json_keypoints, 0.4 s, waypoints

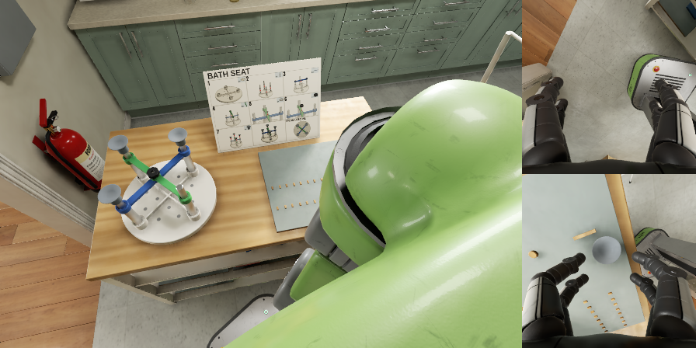R 148 -582 929, -8 7 -99, -68 73 10, 66, tips 18 -41 147, 18 41 147, -18 41 147, -18 -41 147. L 173 460 736, 0 0 -100, 14 -99 0, 126, tips 18 74 147, 18 -74 147, -18 -74 147, -18 74 147. Base. Head -40 57. Camera 84 -45 1632, 41 -35 -84, -64 -76 0
{"right": {"points": [157.5, -590.0, 1047.9, 177.6, -613.2, 924.2, 118.8, -550.5, 933.0], "thumb": [18.2, -41.2, 146.9], "index": [18.4, 41.2, 147.1], "middle": [-18.4, 41.1, 146.9], "ring": [-18.4, -41.3, 146.7]}, "left": {"points": [173.4, 459.7, 855.8, 183.1, 387.6, 735.6, 163.3, 532.4, 736.0], "thumb": [18.4, 74.0, 146.6], "index": [18.4, -74.1, 146.6], "middle": [-18.4, -74.1, 146.5], "ring": [-18.4, 74.0, 146.6]}, "base": [0.0, 0.0, 0.000], "head": [-0.700, 1.001]}

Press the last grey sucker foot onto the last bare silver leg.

{"right": {"points": [161.7, -587.1, 981.3, 182.5, -609.5, 857.5, 123.7, -546.9, 866.4], "thumb": [18.2, -41.5, 146.3], "index": [18.4, 41.6, 146.9], "middle": [-18.4, 41.4, 146.9], "ring": [-18.4, -41.6, 146.7]}, "left": {"points": [173.4, 459.6, 855.9, 183.1, 387.5, 735.7, 163.3, 532.3, 736.0]}, "base": [0.1, 0.1, 0.000]}
